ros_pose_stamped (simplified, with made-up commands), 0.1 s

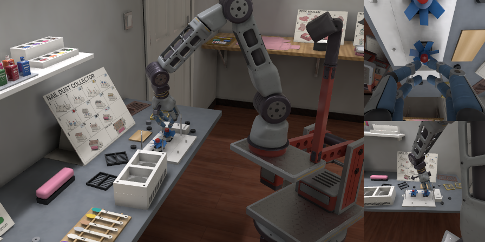R 639 -277 867, -31 -18 -93, 55 -83 -2, 11, tips 18 -13 146, 18 14 146, -18 13 146, -18 -13 147. Base. Camera 1489 954 1530, -55 -73 -40, -80 60 0
pose: {position: {x: 0.6388, y: -0.2771, z: 0.8674}, orientation: {x: 0.941, y: 0.286, z: -0.177, w: 0.042}}
gripper: {position: 0.0109}
thumb: {thumb_x: 0.0182, thumb_y: -0.0131, thumb_z: 0.1465}
index: {index_x: 0.0184, index_y: 0.0138, index_z: 0.1463}
middle: {middle_x: -0.0184, middle_y: 0.0128, middle_z: 0.1465}
ring: {ring_x: -0.0184, ring_y: -0.0129, ring_z: 0.1466}
base: {forward: 0.0000, left: 0.0000, turn_left: 0.000}

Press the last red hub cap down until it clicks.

pose: {position: {x: 0.6388, y: -0.2771, z: 0.8658}, orientation: {x: 0.941, y: 0.286, z: -0.177, w: 0.042}}
gripper: {position: 0.0026}
thumb: {thumb_x: 0.0182, thumb_y: -0.0080, thumb_z: 0.1465}
index: {index_x: 0.0184, index_y: 0.0098, index_z: 0.1463}
middle: {middle_x: -0.0184, middle_y: 0.0078, middle_z: 0.1465}
ring: {ring_x: -0.0184, ring_y: -0.0079, ring_z: 0.1466}
